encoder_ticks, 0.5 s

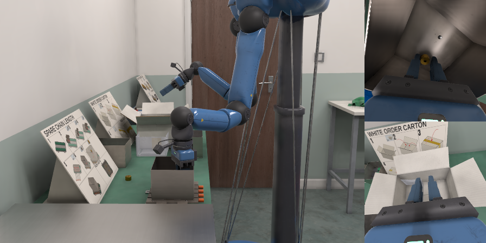R joints 22 -12 137 24 -75 156, 485 -287 266, 82 9 -57, 11 -99 0, 19. L joints 51 10 91 0 -102 151, 348 540 61, 0 0 -100, 37 -93 0, 29. Torso joints 791. Base. Camera 292 1748 512, 4 -98 -19, -100 -4 -1
2302,1908,3608,2323,1200,3819,19,2623,2167,3089,2049,887,3767,29,791,0,0,2048

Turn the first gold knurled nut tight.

2302,1908,3608,2323,1200,3819,19,2623,2168,3088,2049,887,3956,0,791,0,0,2048
